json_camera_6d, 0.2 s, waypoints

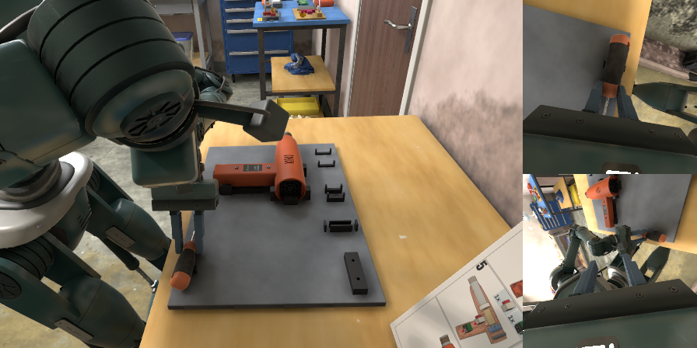R -87 -38 383, -7 9 99, 10 99 -8, 46. L -132 132 634, 3 99 17, -100 2 4, 26. Base. Camera 497, -4 -82 -57
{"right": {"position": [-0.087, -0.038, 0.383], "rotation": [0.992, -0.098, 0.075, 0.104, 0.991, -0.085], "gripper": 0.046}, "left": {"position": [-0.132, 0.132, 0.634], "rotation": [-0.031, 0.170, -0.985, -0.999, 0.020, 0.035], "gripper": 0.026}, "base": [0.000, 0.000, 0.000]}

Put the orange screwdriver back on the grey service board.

{"right": {"position": [-0.087, -0.038, 0.383], "rotation": [0.992, -0.098, 0.075, 0.104, 0.991, -0.085], "gripper": 0.046}, "left": {"position": [-0.132, 0.132, 0.634], "rotation": [-0.031, 0.170, -0.985, -0.999, 0.020, 0.035], "gripper": 0.044}, "base": [0.000, 0.000, 0.000]}
